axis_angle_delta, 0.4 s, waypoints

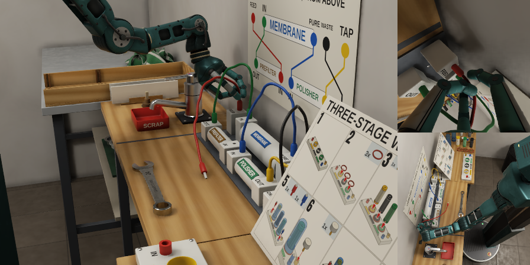R 591 -72 112, 35 -76 -55, 31 -46 83, 17, tips 0 18 127, 14 8 152, -14 8 152. Base. Camera -184 -1300 538, 44 83 -34, 88 -48 -3

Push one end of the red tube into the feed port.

position: -0.8 3.4 6.1; rotation: -0.37 -0.88 -0.30 1.6; gripper: 1.7; thumb: 0.0 0.0 0.0; index: 0.0 0.0 0.0; middle: 0.0 0.0 0.0
base: 0.0 0.0 0.0
